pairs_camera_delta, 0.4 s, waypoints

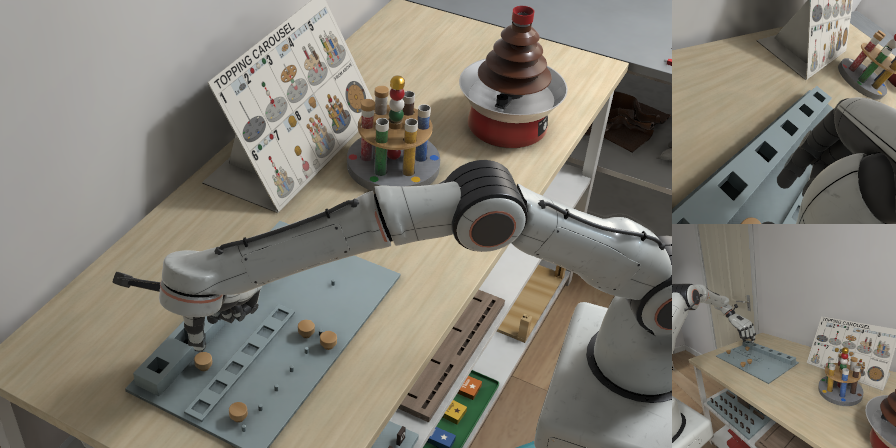R -215 173 1626, -13 71 69, 26 -65 72, 23, tips 21 36 176, 22 99 178, 9 62 106, -14 57 94, -30 56 84. Base. Camera 1290, 0 -76 -66

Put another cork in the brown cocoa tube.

position x=-10 y=+24 z=-7 rotation rx=-0.5 ry=-0.6 rz=+1.4 grip=+1 thumb thumb_x=+0 thumb_y=+0 thumb_z=+0 index index_x=+0 index_y=+0 index_z=+0 middle middle_x=+0 middle_y=+0 middle_z=+0 ring ring_x=+0 ring_y=+0 ring_z=+0 little little_x=+0 little_y=+0 little_z=+0 | base forward=+0 left=+0 turn_left=+0.0
